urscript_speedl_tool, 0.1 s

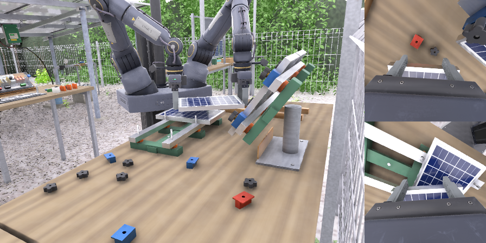R -39 244 1069, -3 100 -1, -1 0 100, 80. L 231 244 1071, 2 100 1, 1 1 -100, 80. Base. Camera 362, -2 29 96, 100 5 0

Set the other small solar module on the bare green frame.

speedl(in_tool([0.140, -0.057, -0.004, 0.01, 0.01, 0.47]), a=5) # right
rq_move(70) # right
speedl(in_tool([-0.141, 0.173, -0.001, 0.03, 0.01, 0.47]), a=5) # left
rq_move(70) # left
set_base([0.000, 0.000, 0.00])
